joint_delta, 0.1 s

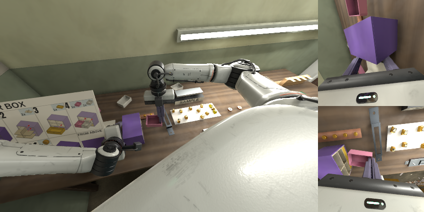R joints 67 50 -75 106 -93 97 -89, 383 -223 80, -22 3 -97, -56 -82 10, 2. L joints 93 7 -129 117 -157 69 30, 453 -26 54, 68 -25 -70, -65 24 -72, 70. Torso joints 387. Base. Camera 135 -42 552, 54 -36 -76, -55 -84 0

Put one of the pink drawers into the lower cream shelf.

R487512502525519495353498 L500500500500500500500499 B500500500
